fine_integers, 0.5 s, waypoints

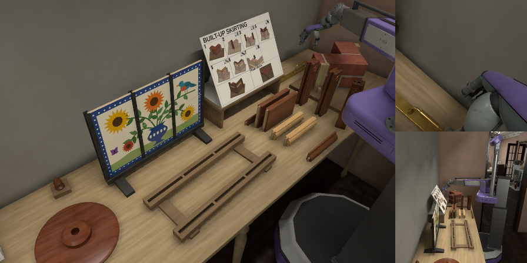R 764 -190 152, -3 5 -100, 92 39 0, 58, tips 15 11 122, 21 84 123, 4 84 123, -12 85 120, -27 86 105. Base. Camera -403 978 904, 68 -30 -68, -40 -92 0
76414,-18958,15216,-17111,-25746,-447,5831,1529,1062,12209,2110,8399,12345,409,8388,12299,-1244,8525,11977,-2741,8582,10529,0,0,0

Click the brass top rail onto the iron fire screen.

77638,-21667,9616,-17215,-25705,-489,5836,1522,963,12213,2111,8384,12371,401,8441,12291,-1249,8463,11976,-2724,8578,10521,25,-30,0
